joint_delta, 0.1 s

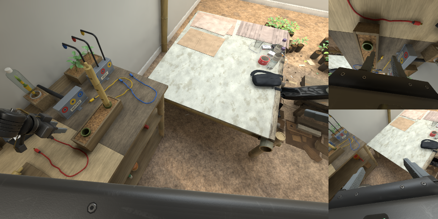R joints 85 105 -93 131 -32 0 -95, 422 -452 398, 69 38 -61, 48 -88 0, 110. L joints 51 86 -88 119 -33 -24 82, 388 484 177, 39 -7 -92, 42 90 11, 45. Torso joints 912. Base. Head 5 57. Camera 119 5 794, 54 4 -84, 8 -100 0

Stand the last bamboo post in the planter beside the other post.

L501518505484395514511500 B500500500
